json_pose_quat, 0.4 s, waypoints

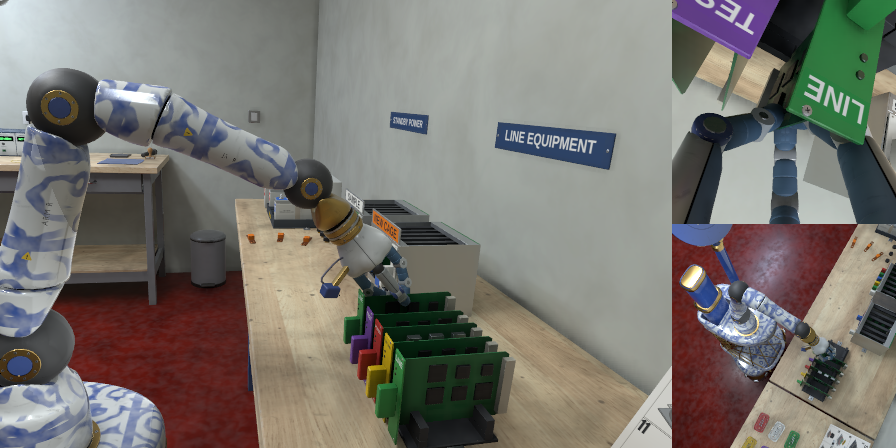R 615 0 124, 66 0 -75, 2 100 2, 0, tips 0 -7 145, 5 4 146, -5 4 145. Base. Camera 313 -689 432, 25 94 -25, 97 -24 5
{"arm": {"position": [0.615, 0.000, 0.124], "rotation": [0.353, 0.015, 0.936, 0.006], "gripper": 0.000, "thumb": [0.000, -0.007, 0.145], "index": [0.005, 0.004, 0.146], "middle": [-0.005, 0.004, 0.145]}, "base": [0.000, 0.000, 0.000]}

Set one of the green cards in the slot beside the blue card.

{"arm": {"position": [0.548, 0.010, 0.222], "gripper": 0.052, "thumb": [0.000, 0.027, 0.117], "index": [-0.033, -0.020, 0.099], "middle": [0.033, -0.019, 0.101]}}
